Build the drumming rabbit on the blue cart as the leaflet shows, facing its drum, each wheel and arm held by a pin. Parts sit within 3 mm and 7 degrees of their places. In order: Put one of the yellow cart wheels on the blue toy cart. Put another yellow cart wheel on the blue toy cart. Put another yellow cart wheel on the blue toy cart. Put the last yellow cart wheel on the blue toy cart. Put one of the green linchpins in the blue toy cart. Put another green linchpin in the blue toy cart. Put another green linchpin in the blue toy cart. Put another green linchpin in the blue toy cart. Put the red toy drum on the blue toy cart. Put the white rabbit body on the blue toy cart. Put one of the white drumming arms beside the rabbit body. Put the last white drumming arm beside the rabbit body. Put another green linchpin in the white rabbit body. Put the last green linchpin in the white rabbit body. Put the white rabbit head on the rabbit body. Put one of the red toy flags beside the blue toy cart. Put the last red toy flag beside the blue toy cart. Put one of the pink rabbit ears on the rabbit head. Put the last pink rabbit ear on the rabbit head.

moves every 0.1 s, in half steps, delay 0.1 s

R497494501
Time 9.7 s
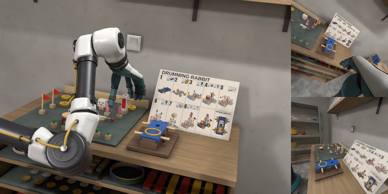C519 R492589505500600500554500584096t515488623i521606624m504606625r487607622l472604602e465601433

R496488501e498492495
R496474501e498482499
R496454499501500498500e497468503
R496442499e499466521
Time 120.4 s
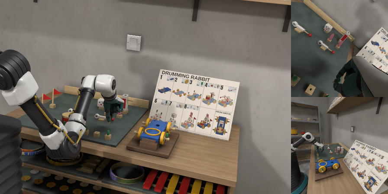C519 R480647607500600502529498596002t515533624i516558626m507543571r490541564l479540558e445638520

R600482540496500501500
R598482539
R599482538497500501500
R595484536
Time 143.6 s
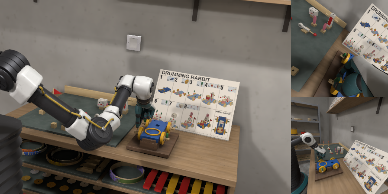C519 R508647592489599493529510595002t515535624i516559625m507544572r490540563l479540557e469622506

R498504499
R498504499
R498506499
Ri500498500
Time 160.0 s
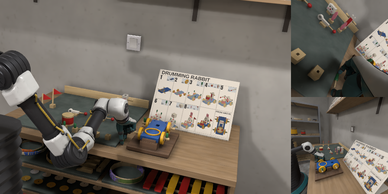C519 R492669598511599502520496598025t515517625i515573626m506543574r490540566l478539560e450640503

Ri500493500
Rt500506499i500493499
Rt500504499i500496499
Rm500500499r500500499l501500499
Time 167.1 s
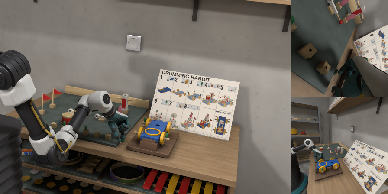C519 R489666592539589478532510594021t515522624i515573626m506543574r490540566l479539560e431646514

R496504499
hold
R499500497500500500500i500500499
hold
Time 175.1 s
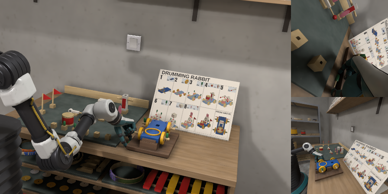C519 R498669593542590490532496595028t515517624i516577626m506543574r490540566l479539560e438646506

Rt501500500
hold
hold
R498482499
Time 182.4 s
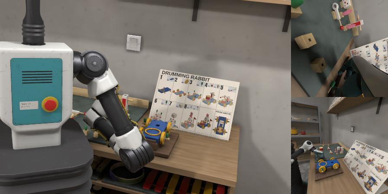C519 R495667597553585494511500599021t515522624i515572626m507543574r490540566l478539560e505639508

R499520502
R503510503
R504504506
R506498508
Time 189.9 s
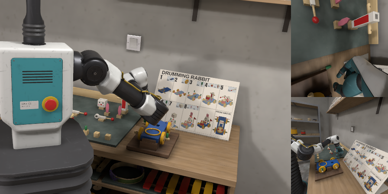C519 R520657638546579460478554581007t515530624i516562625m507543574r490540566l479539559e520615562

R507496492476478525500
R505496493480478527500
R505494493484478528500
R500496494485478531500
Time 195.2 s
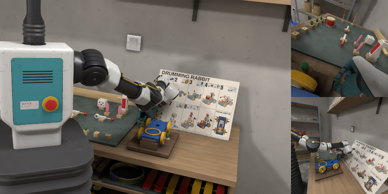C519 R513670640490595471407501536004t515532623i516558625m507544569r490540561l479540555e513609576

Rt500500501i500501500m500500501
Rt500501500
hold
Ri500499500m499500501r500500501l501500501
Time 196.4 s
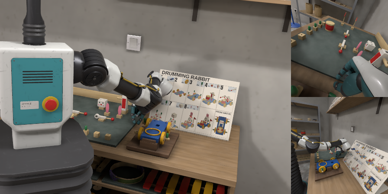C519 R503665643491595470406501533000t515536625i516556626m506543574r490540566l479539559e512611575

R483504500t501505500
Rt500504500
Rt500505500
R499496496t500503499i500497499r500500499l500500499
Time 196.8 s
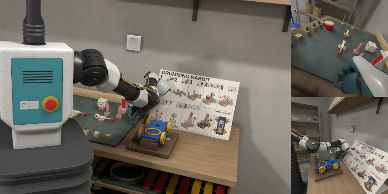C519 R501666643491595470406501533000t515540625i517552626m506543574r490540566l479539560e511612576

R502492494t500501499i500498499m500500499
R512486491t500497499i499502500m501500500
R526482488501502498500t500493500i499508500l500500501
R537484486501506498500t501492500i499511500m500500501r500500501
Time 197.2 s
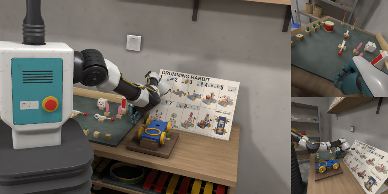C519 R504665642491595470406501534000t515537624i516554626m507543574r491540565l479539559e513610575

R544488484501506498500t500493500
R545492482501506498500
R535494485501506498500
R519494490
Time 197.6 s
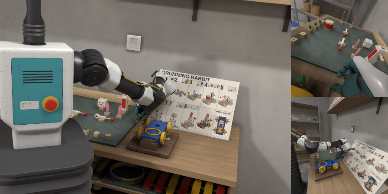C519 R512664640491595471407502538007t515531624i516563625m506544574r491540566l479539560e518607572

hold
hold
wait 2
R499506496
R499516496
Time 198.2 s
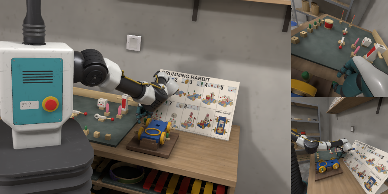C519 R513664640491595471408503538008t515531624i516563625m506544574r491540566l479539560e518607572

R497522497498500499500
R497518497
R495514496
R499508497
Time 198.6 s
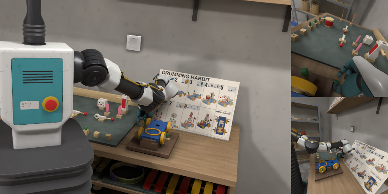C519 R513669640491595470408503538008t515531624i516563625m506544574r491540566l479539560e515609574

hold
hold
R498498495
hold
Ri499500500
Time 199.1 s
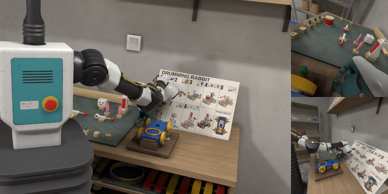C519 R513670640491595470408503538007t515531624i515562625m506544574r491540566l479539560e514609574

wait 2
Rt500504500i500496500
hold
Rt500504500i500495500
Rt500504500i501495500
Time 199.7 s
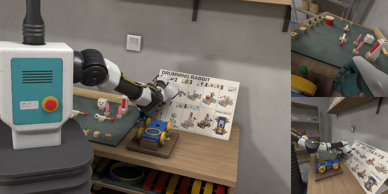C519 R513669640491595470408503538002t515534624i516560626m506544574r491540566l479539560e514609574

Rt500504500i501495500
R499498496500500500500t501500500i500498499
Rt500502499i500495498m500500498r500500498l500500499
Rm500500497r500500497l500500497
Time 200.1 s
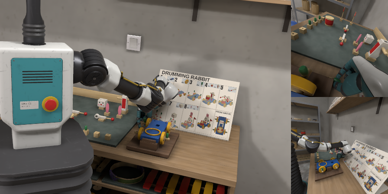C519 R513670640490595470408503538001t515534625i516558625m506544574r491540566l478539560e514609574

Rt500505499i501495499m500500497
Rm500500497r500501498
hold
hold
Rm500500499r499500499l501501499
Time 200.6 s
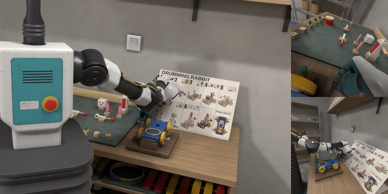C519 R513670640491595470408503538001t515535625i516557626m506544570r491541563l478539557e514609574

R498494495
R495484496
R491472497
R478472501500498500500
R464478506500496500500
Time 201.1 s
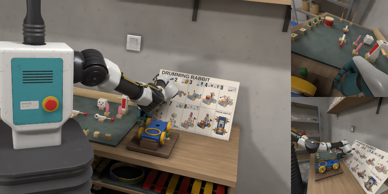C519 R512667640491595470408503538000t515538624i517553625m506544569r490541562l479540556e516608573

R454488511500492500500i500499500
R452494510500492500500t500502501i500498501m500500505r500500504l500499504
R459502507500494500500
R471504504t500503500m500500504l500499503
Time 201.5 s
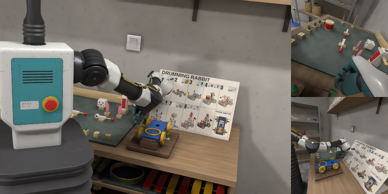C519 R503666643492595470406503534000t515539625i517553626m506544573r490540565l479539559e512611575

R483502500t500503499i500496499m500500501
Rt500505498i501494498m500500498r500500498l500500498
Rm500500497r500500497l501500497
Rm500500497
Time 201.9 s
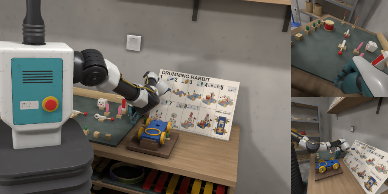C519 R501666643492595470406503533000t515540624i517551626m506544573r490541565l478539559e511612575

R499492497m500500497r500500498l501501498
R499478497
R499462496r500501499
R509456493504500499500t500504499i500496499
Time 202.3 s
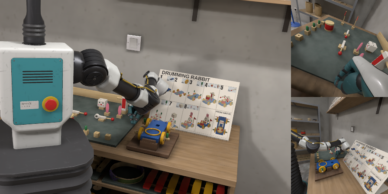C519 R501664643492595470406503533000t515540624i517551625m506544570r490541562l479540556e512611575

R516460491507500498500r500500499
R514474490i501496499
hold
hold
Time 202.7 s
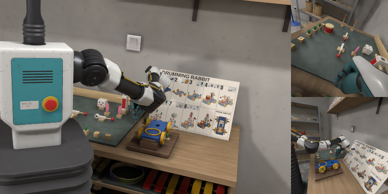C519 R504658642493596473406503533000t515540624i517551626m506544570r490541562l479540556e517608572

R496496499
hold
hold
Rt500503499i500497499
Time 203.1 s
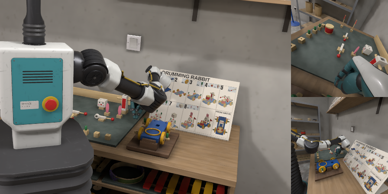C519 R504658642493596473406503533000t515540624i517551626m506544570r490541562l479540556e517608572

Rt500498500i499506501
Rt500482503i498522504m500500501r500500501
Rt499468502i497543501m500500503r500500502l500500501
Rt501455499i499545499m500500504r500499503l500500502
Rt501464496i500537494m500500504r500499503
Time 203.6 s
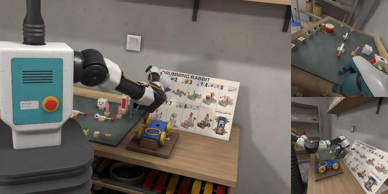C519 R504658642493596473406503533040t514510627i515586628m506544572r490541563l479540557e517608572

Rt501477496m500500502r500500502l500500502
Ri500510497r500500502
Rt500497499i500505498l500499501
Ri500503499
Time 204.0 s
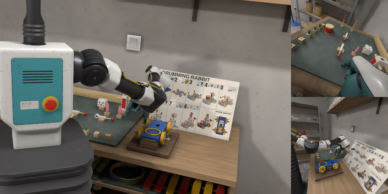C519 R504658642493596473406503533071t515488623i515605624m506544574r490540566l478540559e517608572

hold
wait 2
Rt500511502i500494502
Rt500516501i500488502
Rt500516498
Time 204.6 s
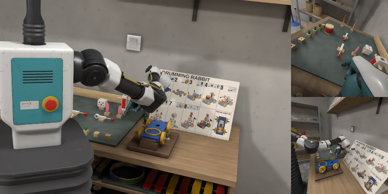C519 R504658642493596473406503533065t515493624i515603625m506544574r490540566l478539559e517608572

Rt500511493i500488497
Rt500511486i500490492
Rt500510485i500488484
Rt501512489i501489485
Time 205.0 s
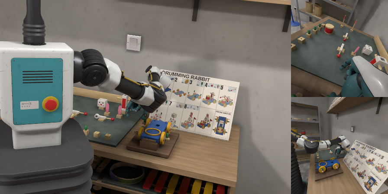C519 R504658642493596473406503533038t516512615i515585620m506544574r490540566l478539559e517608572

Rt501512494i501490490
Rt501509498i501490497
Rt501510499i501489499
Rt500499500i500498499r500500499
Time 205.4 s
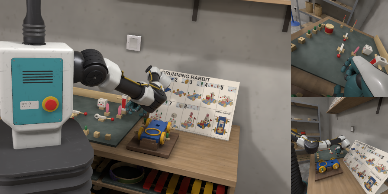C519 R504658642493596473406503533018t517524606i517571608m506544574r490540566l478539559e517608572

Rt500505498i501494497m500500498r500500498l501500498
Rt500499500i500496500m499500500r500501500l501500500
Rt500501500i500496501m500500501r500500501
Rt501501501i500498502m500500501r500500501
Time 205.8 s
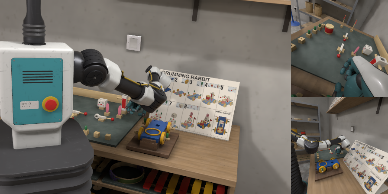C519 R504658642493596473406503533011t517528606i518565607m506544573r490540565l479539558e517608572

Rt501503499i501497499
Rt501510497i502490496m500500497r500500497l500500498
Rt500501500i500497499m500501500r500500499l500500501
Ri499503501m500500501r500500501l500500501
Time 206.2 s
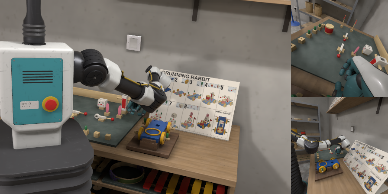C519 R504658642493596473406503533003t518533604i519559606m506544573r490540565l479539558e517608572

hold
Rr500500501
hold
hold
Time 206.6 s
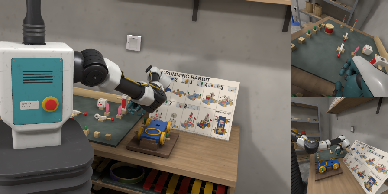C519 R504658642493596473406503533009t518530606i518564607m506544574r490540566l479539560e517608572

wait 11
R519516490509498499500
R538534484518498496500
R550544480523498495500
R545538482520498497500
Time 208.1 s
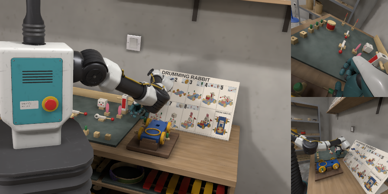C519 R510664641495598482405501532009t518530606i518564607m506544574r490540566l479539560e522606567

R528522487
hold
R499498497
hold
